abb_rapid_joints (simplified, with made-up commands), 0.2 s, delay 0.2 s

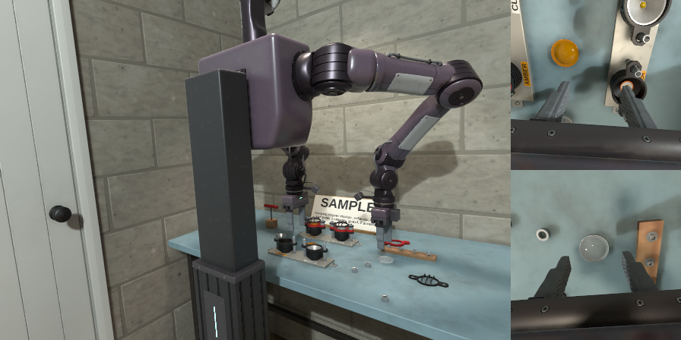R joints 79 48 -125 104 -49 -16 51, 369 -239 64, -1 0 -100, 100 0 -1, 64. L joints 77 19 -120 111 -61 -24 89, 292 55 97, 0 0 -100, -100 0 0, 63. Torso joints 884. Base. Camera -600 -560 439, 74 67 -11, 66 -75 -7
T_ROB_R: MoveAbsJ [79.1,48.5,-125.3,103.6,-48.8,-16.4,51.1], v10, fine, tool0;
T_ROB_R: g_MoveTo 63.8;
T_ROB_L: MoveAbsJ [76.8,19.1,-120.1,110.9,-61.3,-23.7,89.0], v10, fine, tool0;
T_ROB_L: g_MoveTo 63.1;
Set_torso [883.7];
Set_base [0.0,0.0,0.0];

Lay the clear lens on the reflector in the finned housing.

T_ROB_R: MoveAbsJ [78.8,48.4,-125.4,103.3,-48.3,-16.4,50.9], v10, fine, tool0;
T_ROB_L: MoveAbsJ [80.8,33.7,-125.4,110.1,-53.4,-20.5,72.0], v300, fine, tool0;
Set_base [-0.1,-0.1,0.0];
